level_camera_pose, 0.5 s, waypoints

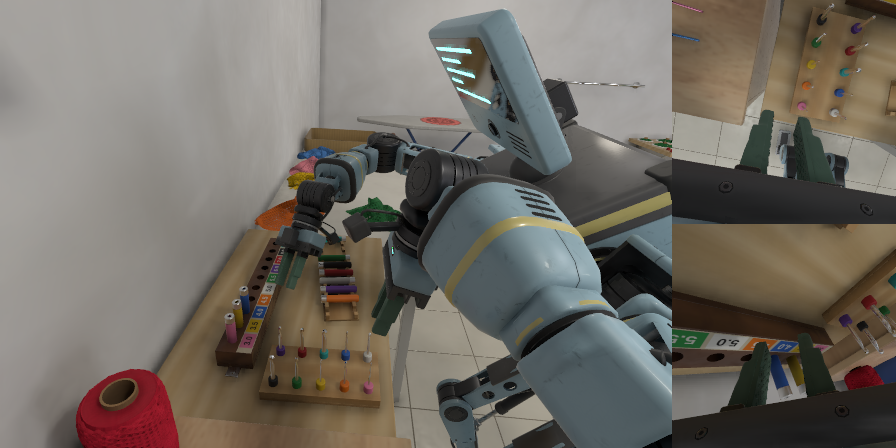R -92 487 669, -28 77 -58, 73 -22 -65, 27. L 77 342 391, -26 97 1, 7 1 100, 21. Base. Camera 567, 2 45 89, 100 -4 0
R477622417472577442573478435027 L519585348474597501507501600021 B500500500

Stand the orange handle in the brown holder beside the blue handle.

R493622420509599488528486405027
